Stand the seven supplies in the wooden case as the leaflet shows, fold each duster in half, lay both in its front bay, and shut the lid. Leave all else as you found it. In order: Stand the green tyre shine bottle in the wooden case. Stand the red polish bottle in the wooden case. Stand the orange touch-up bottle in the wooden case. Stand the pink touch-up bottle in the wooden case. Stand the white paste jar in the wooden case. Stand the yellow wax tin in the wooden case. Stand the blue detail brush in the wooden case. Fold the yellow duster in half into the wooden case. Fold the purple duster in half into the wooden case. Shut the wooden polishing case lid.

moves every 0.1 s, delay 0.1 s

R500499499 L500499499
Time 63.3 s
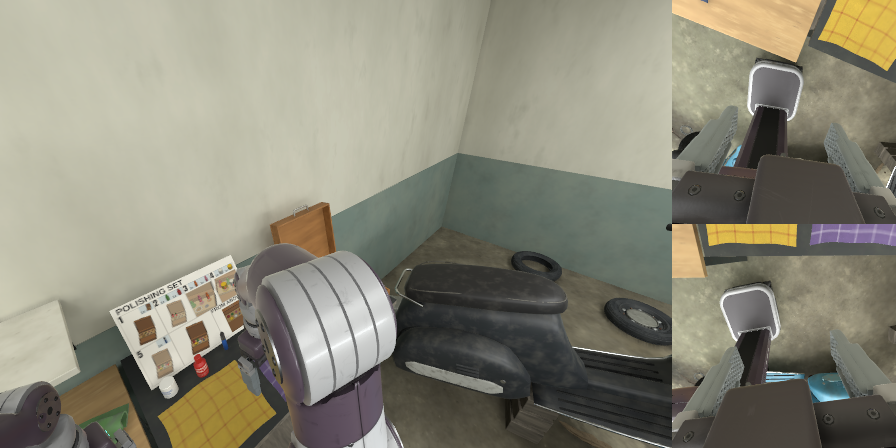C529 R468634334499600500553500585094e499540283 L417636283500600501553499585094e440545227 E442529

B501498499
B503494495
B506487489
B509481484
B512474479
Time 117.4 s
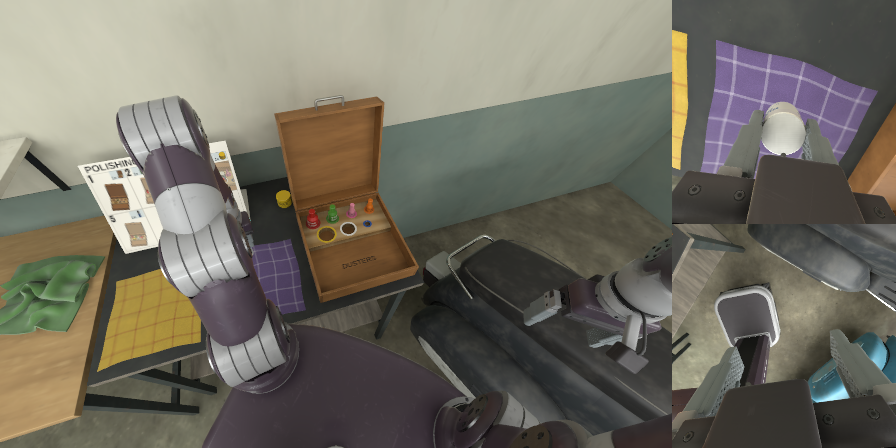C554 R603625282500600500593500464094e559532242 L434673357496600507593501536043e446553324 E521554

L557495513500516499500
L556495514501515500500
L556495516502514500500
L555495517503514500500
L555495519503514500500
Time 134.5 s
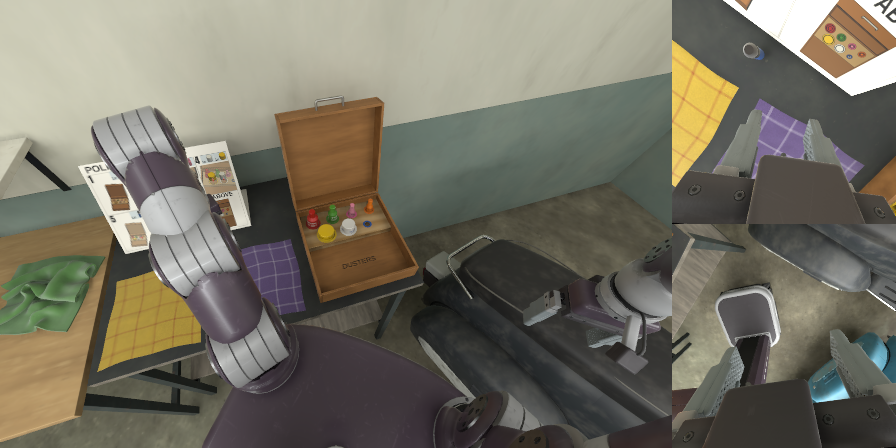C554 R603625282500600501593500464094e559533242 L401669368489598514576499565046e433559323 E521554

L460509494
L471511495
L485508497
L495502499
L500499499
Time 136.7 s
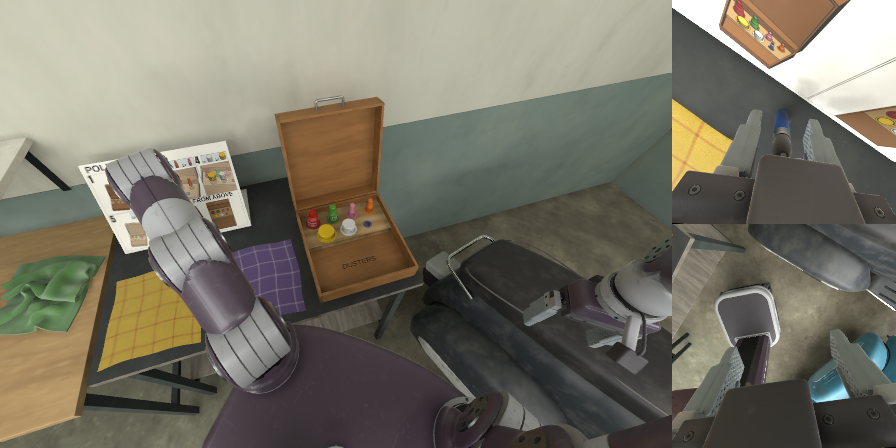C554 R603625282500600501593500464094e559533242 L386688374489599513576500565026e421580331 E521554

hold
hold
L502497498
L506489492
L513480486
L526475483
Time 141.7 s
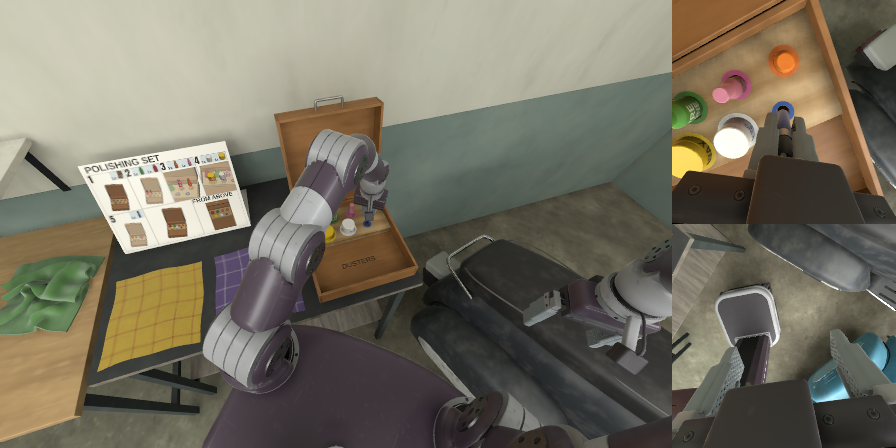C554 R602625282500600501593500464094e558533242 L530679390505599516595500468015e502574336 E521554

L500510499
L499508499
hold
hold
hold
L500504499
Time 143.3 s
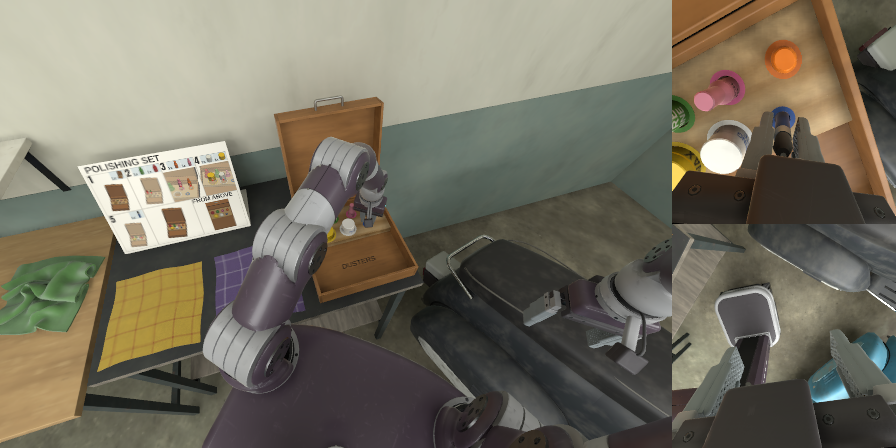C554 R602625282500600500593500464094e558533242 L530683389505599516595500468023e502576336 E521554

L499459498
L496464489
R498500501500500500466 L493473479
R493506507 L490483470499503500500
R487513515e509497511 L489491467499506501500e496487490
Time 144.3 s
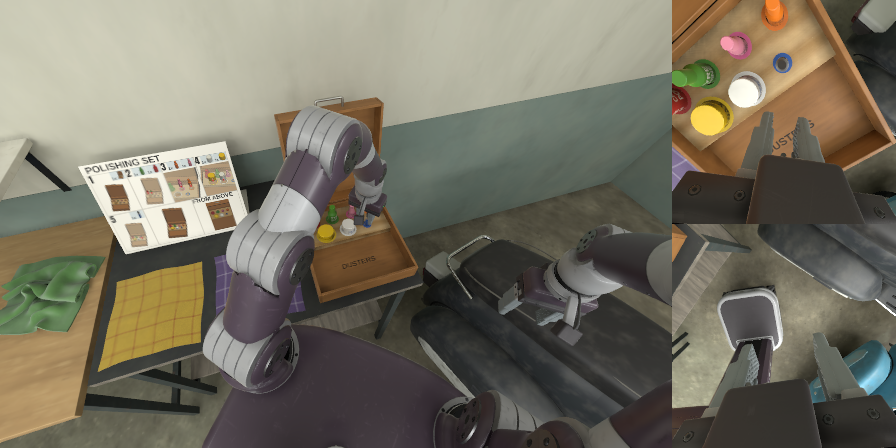C554 R594635294501600500596499471060e563535250 L525665375506599514585502448023e497558325 E521554

R488511513501480501500 L498499492499519502500
R489511512500480501500 L498499492499519502500
R490511512500480500500 L498499493499519502500
R490510511501480500500 L497499493499519502500
R490509510501481500500 L497499493499519502504
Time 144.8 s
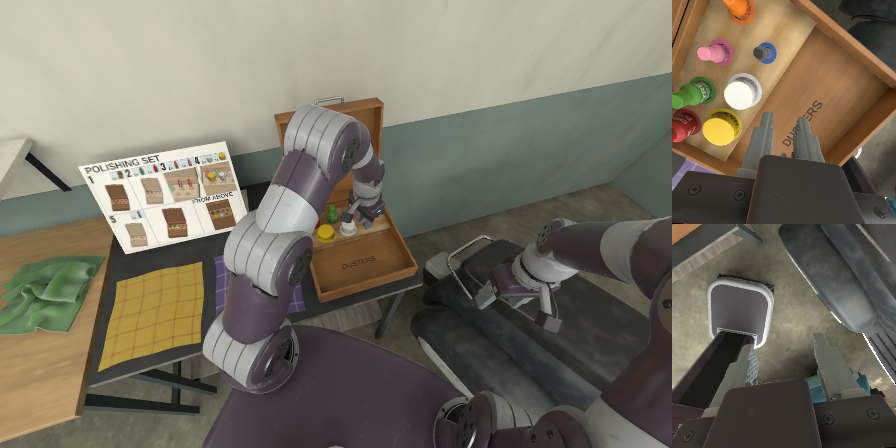C554 R588642301500600500600500506060e565537257 L524665371506599510563503422023e497557325 E521554

R490509510501481500500 L497499493499519502500
R491509510501480501500 L498499494499519501500
R491509510500480501500 L498500494499518501503
R491508511500481500500 L498500493499518502506
R491509511500481500500 L497499493499519502500
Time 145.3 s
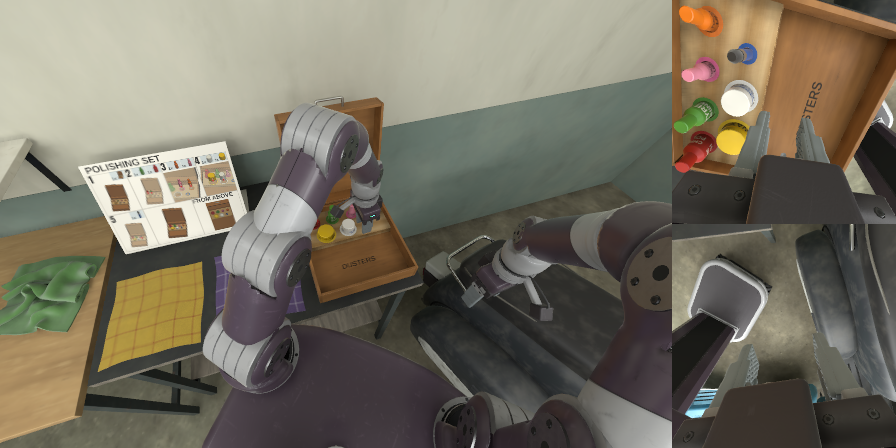C554 R583647307500600500591500541060e565539263 L523665368506600506533504406030e496556324 E521554

R491509510501481500500 L497499493499519502503
R491509510501481500500 L497499493499519502500
R490509511501481500500 L497499493499519502503
R490510511500481500500 L497499493499518502500
R489511512500481500500 L497500492499518502504
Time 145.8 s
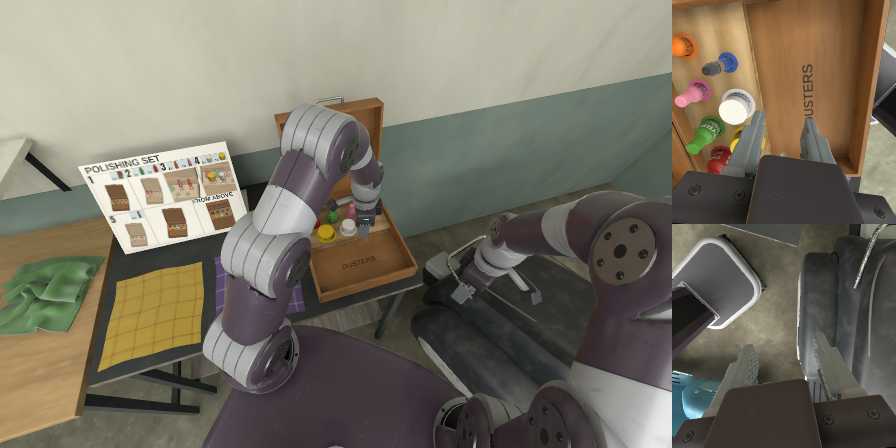C554 R579653313500600500572500569060e565542270 L522665365504600503498503400039e496556323 E521554

R489512513500480501500 L497500492499519502500
R488513515501481501500 L496500491499519502512
R485515518501485500500 L495499486499516501500
R482518521501489500500 L493500479500513501504
R483517520501494500500 L491500474500508501500
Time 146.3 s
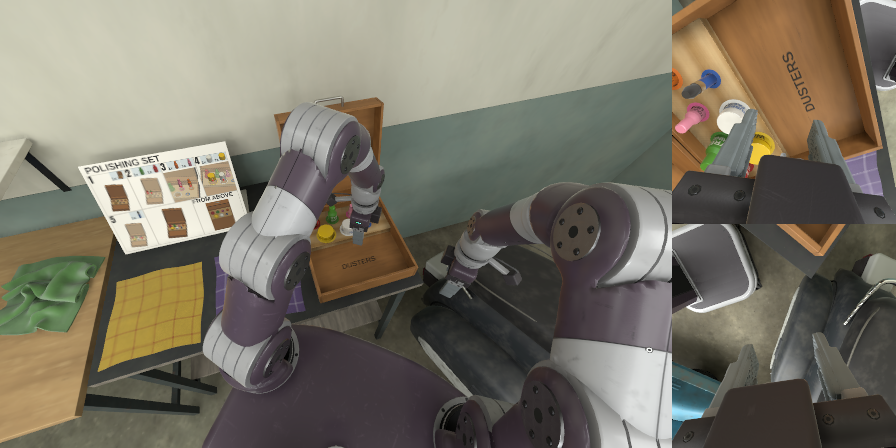C554 R572660321500600500545500589060e564548279 L520665360501600500466500406055e496554321 E521554

R486515517 L491501473
R492508509 L494500482
R497502503 L497499492
hold
R500499499500500500500
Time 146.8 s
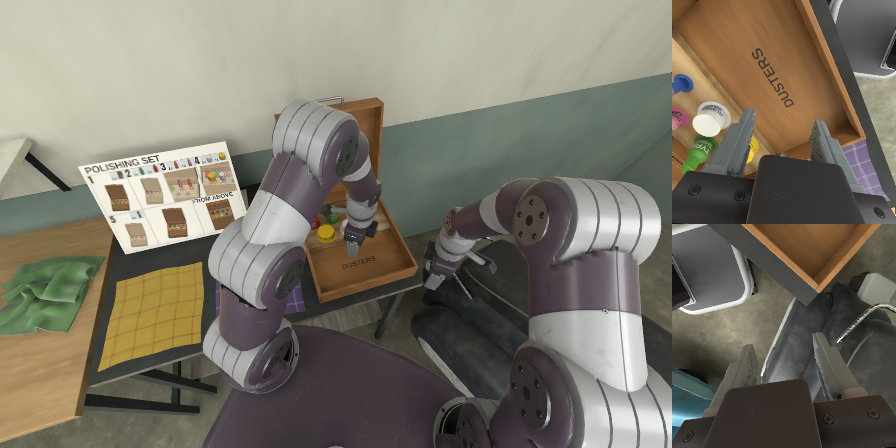C554 R567666329500600500540500592060e562553287 L517666351500600500459500409059e495551317 E521554

L500500499
hold
hold
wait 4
R499499498 B500501503
B499504512
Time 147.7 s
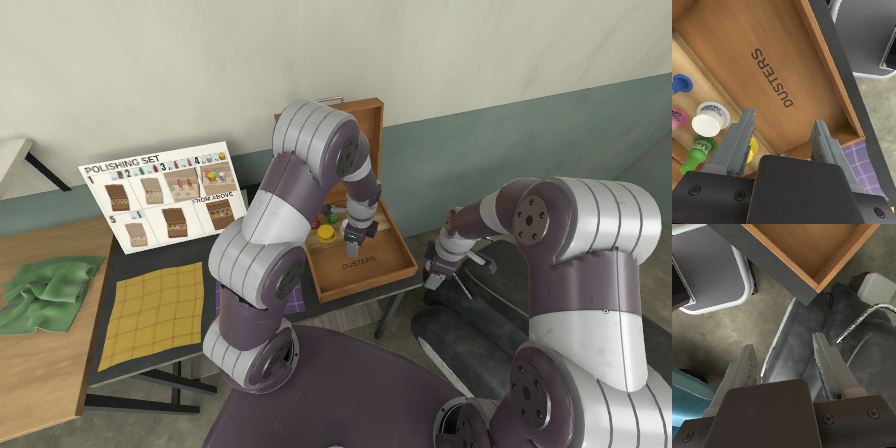C554 R567666328500600500540500592060e562553287 L517666351500600500460500409059e496551317 E521554

R499499499 B499509525
B498514538
B497518550
B496522560
L498499499 B496525568
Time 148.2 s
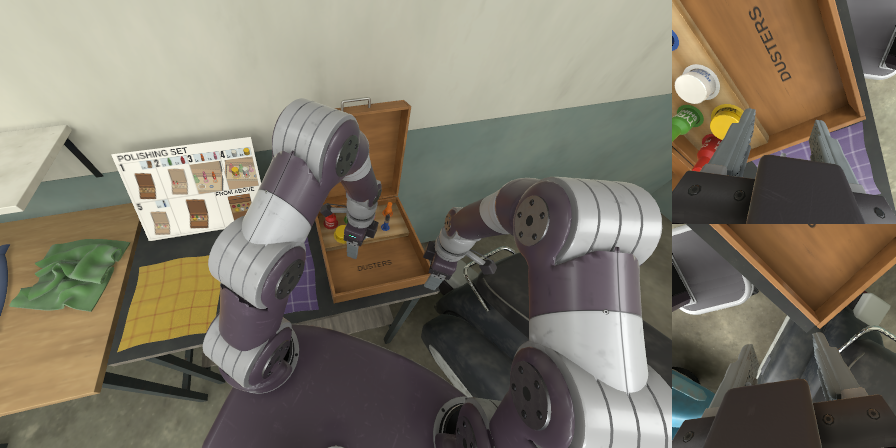C554 R566666328500600500540500592060e559553288 L517666351500600500460500409059e492551317 E521554

B495527575
B494528579
B494529579
B495528578
B495527575
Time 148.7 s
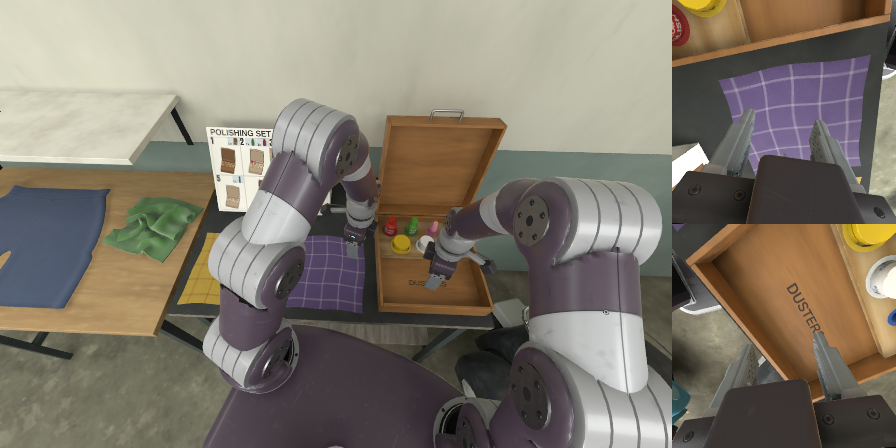C554 R567666328500600500540500592060e559553289 L517666350500600500460500409059e492551317 E521554

B496524568
B496522560
B497518550
B498514538
B499509525
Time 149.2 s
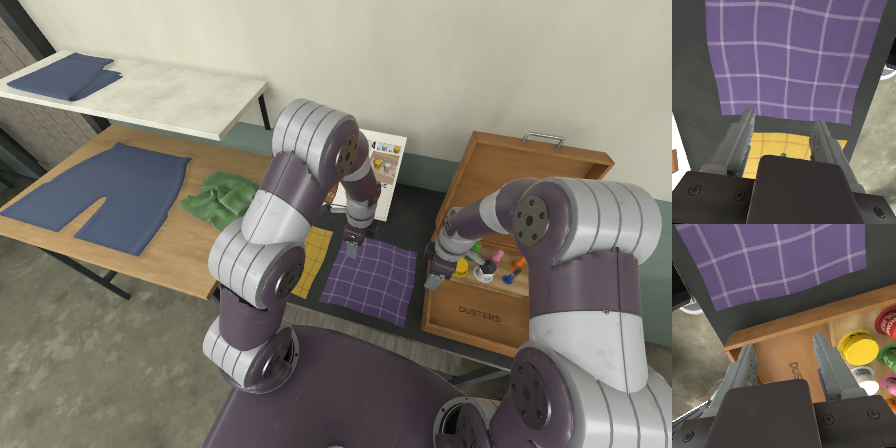C554 R567666328501600500540500592060e561553287 L518666350500600500460500409059e495551317 E521554

B499504512
hold
hold
hold
hold
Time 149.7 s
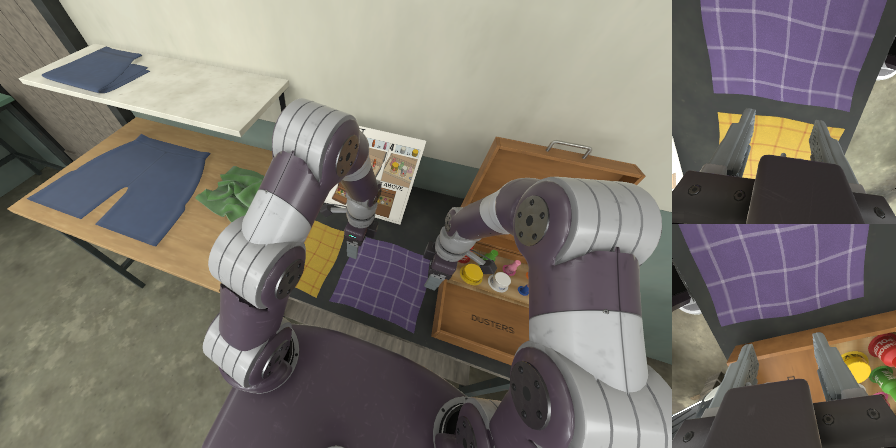C554 R567666328500600500540500592060e561553287 L517666351500600500460500409059e495551317 E521554

hold
R497510501e499511504 L497511499e500510503
R496523504500499500500 L495523498500499500500
R495534505500498500500 L494535498500498500500
R495538507500498500500 L495539499500498500500
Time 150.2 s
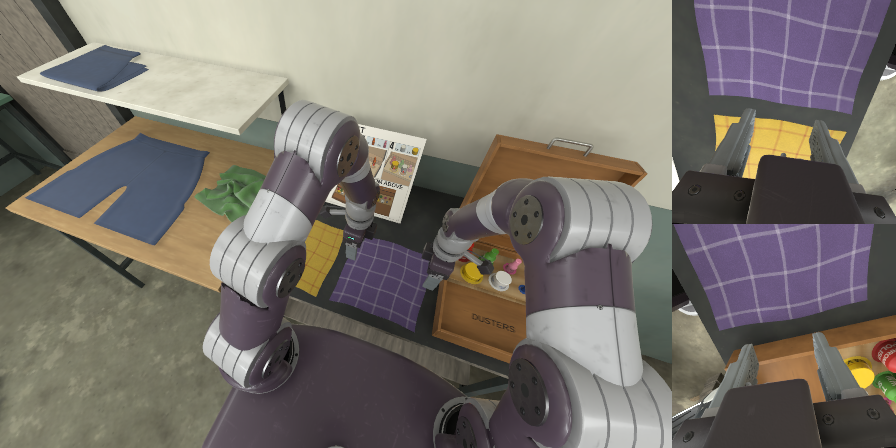C554 R566669329500600500540500592060e561555289 L516669351500600500460500408059e496553319 E521554

R496543504500498500500 L496544499500498500500
R498543501501498500500 L497543499501498499500
R499538499501498500500 L499538498501498499500
R500531498 L500531498
R500522498501499500500 L500523499
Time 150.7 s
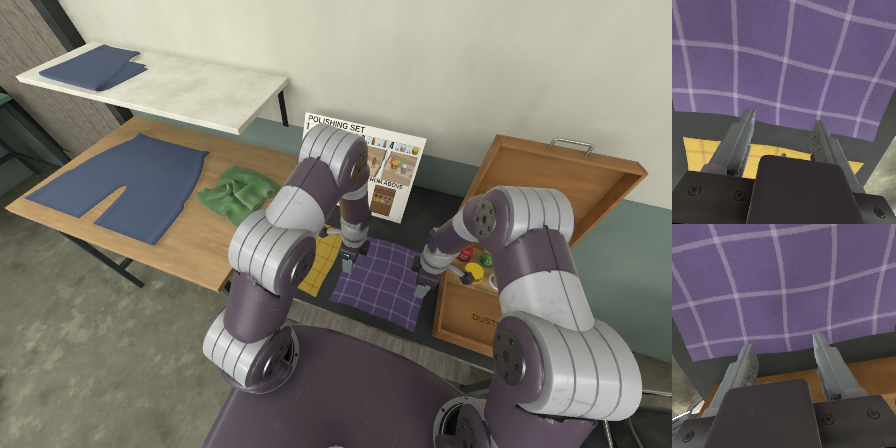C554 R564690331500600499537501593060e561570300 L514690350500600499463500407059e501568328 E521554

R500515499 L500516499
R500508499 L500508499
hold
hold
R499504499500500501490 L500504499499500500490
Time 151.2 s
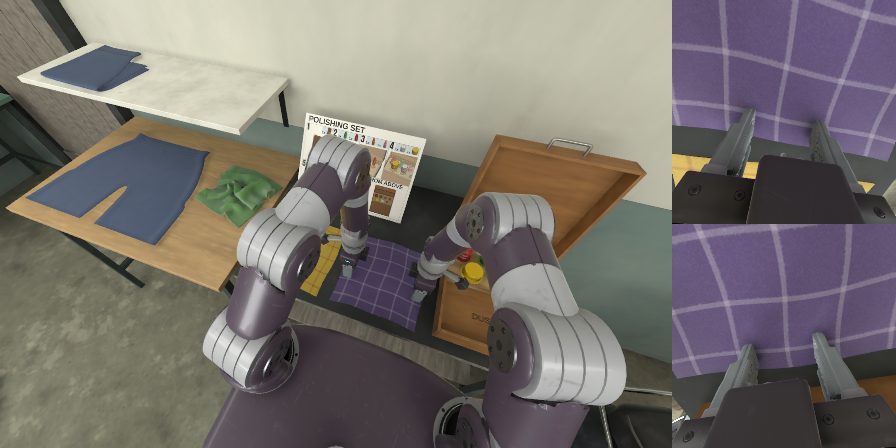C554 R565696332501600500536499593060e562576304 L515697351500600501464501407059e503574332 E521554

R499504499500500501490
L499504498500500500497
R500504499499500500497 L499504498
hold
L499504499499500500500
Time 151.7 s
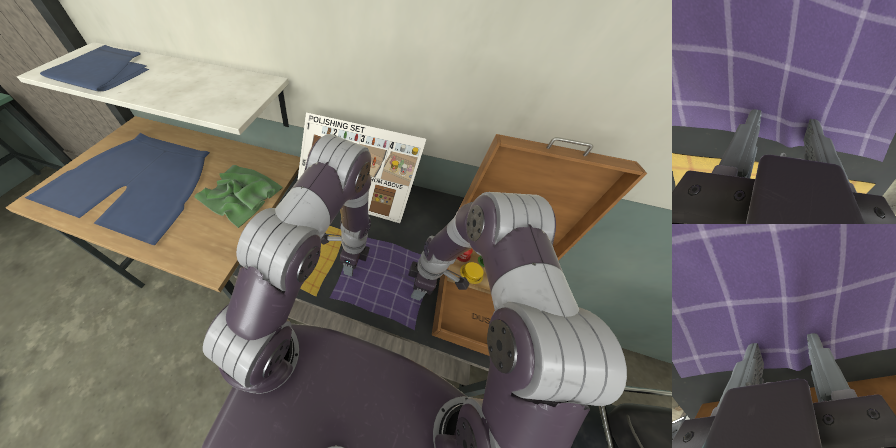C554 R565696332500600500536500593049e562575304 L515697351500600501464501407048e503573332 E521554

R500504498500500500490 L499504499499500500490
R500504498500500501490 L499504498500500500490
R499505498499500501490 L499505498500500500490
R500504498499500500490 L499504498499500500490
R500504498499500500490 L500504499499500500490
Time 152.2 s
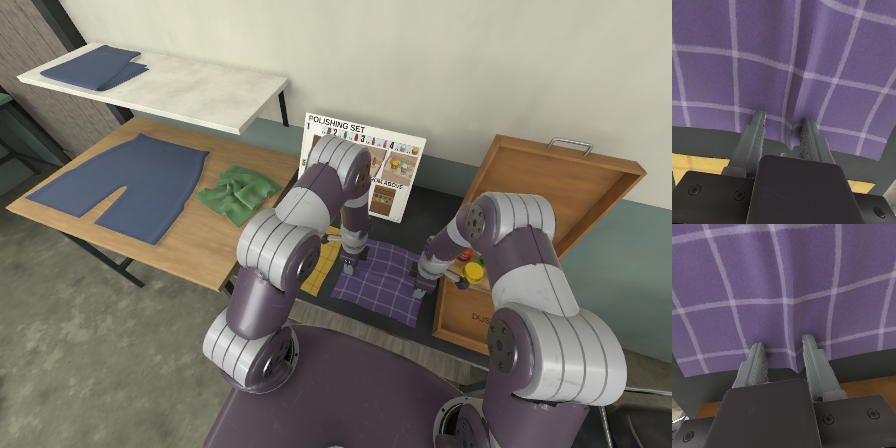C554 R565696332500600500536500593032e562576304 L515697351500600501464501407031e503573332 E521554

R499503498500500500490 L500503499500500500490
R499503498500500500490 L500503498500500500490
R499502497499500501490 L500503498499500500490
R500502498499500501493 L500503500499500500494
R500502499500500500494 L500503500500500500494
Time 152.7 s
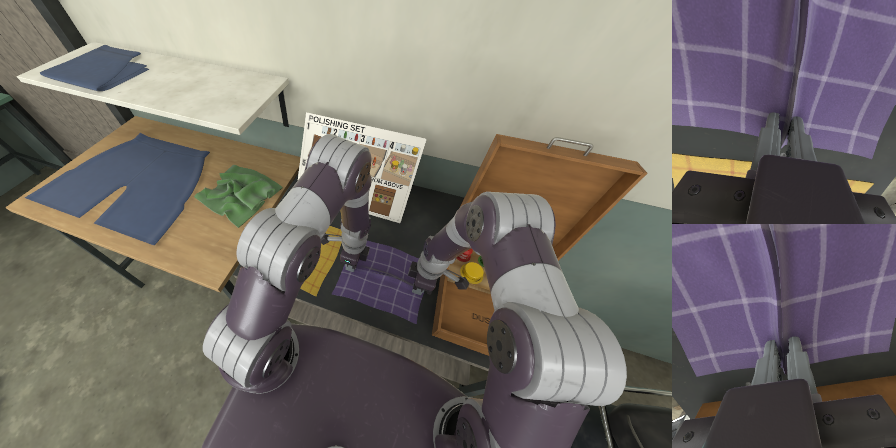C554 R565696332500600500536500593012e562575304 L515697351500600500464500407012e503573332 E521554

hold
hold
hold
hold
R500489500 L501489501
R499474502 L501475502
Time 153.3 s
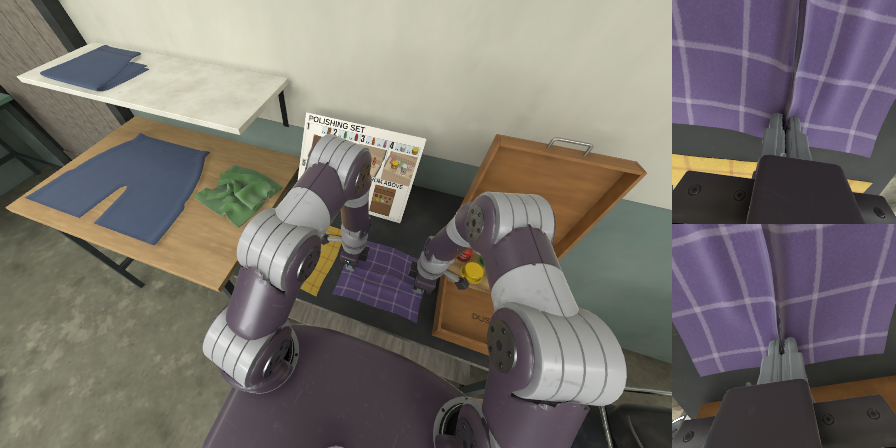C554 R565696332500600500536499593004e562575304 L515697351500600500464500407006e503573332 E521554

R498460504 L502460501500500500495
R498453504 L503453501
R498449504 L504449502
R500449505 L504450504
R503453511 L506452511
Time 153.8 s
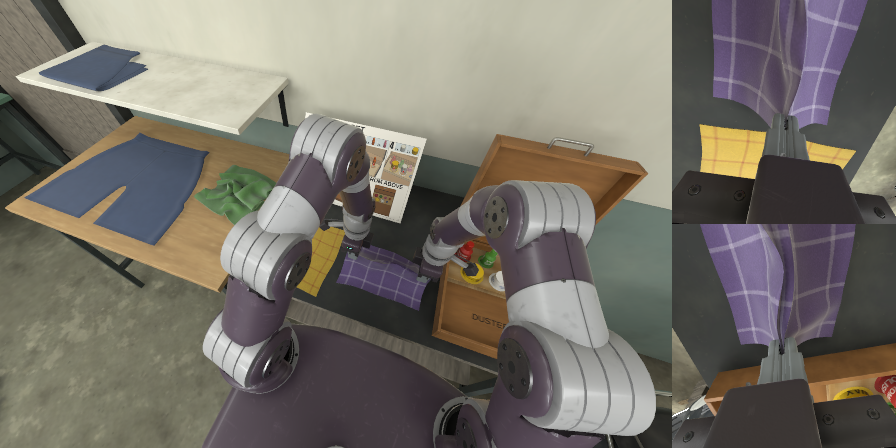C554 R564674334500600501536499593004e560558293 L516675352500600501464501407002e497555321 E521554

R507459519 L508458519
R512473532 L512473531
R516488542 L515488541500500500500
R518500547500500500500 L518500547
R517508545502500500500 L517507545501500499500
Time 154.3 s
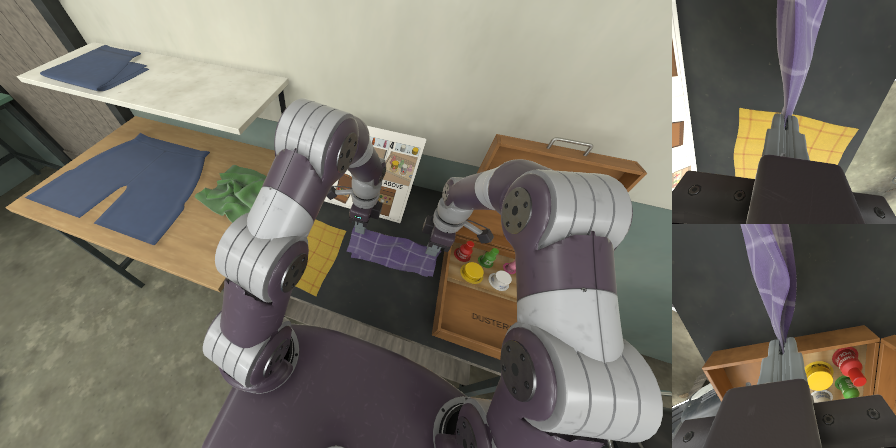C554 R568660346500600500536500593004e562557295 L521660364500600500464500407002e496554322 E521554

R512520529501500500500 L511520530
R505531510 L504532511
R497537489 L496537489
R491537473 L490537474
R488535464500500500500 L486535466500500500500
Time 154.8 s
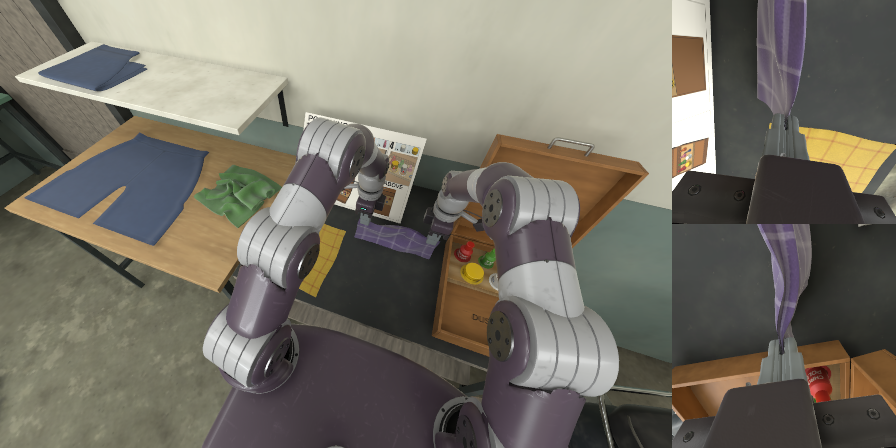C554 R573671357500600500535500594004e565569303 L525672375500600500464500407002e500566330 E521554

R488533462 L484534464
R488531461 L484531463
R488527461 L485527462
R488521464 L486520465
R489514470500500500520 L488514470500500500522
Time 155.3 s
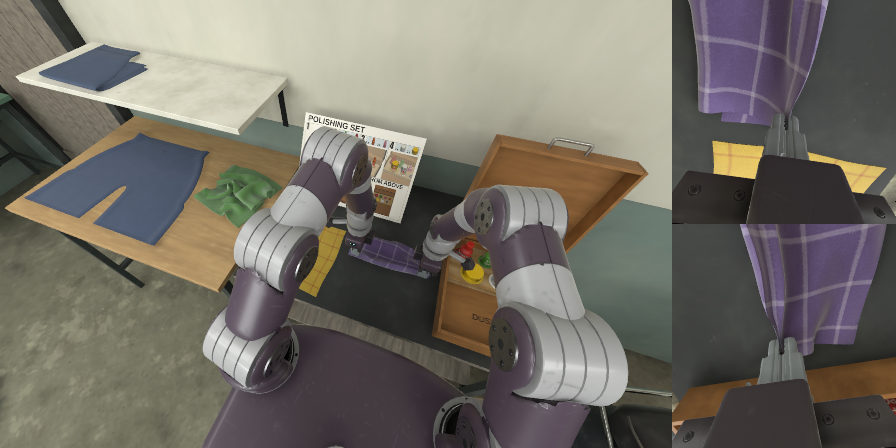C554 R566690336500600500535500594004e562572302 L517691355500600500464500407002e501570329 E521554

R492507480 L493508479
R495501487 L496501487
R495494486 L495494486
R494487482 L493487482
R494478485 L494478486
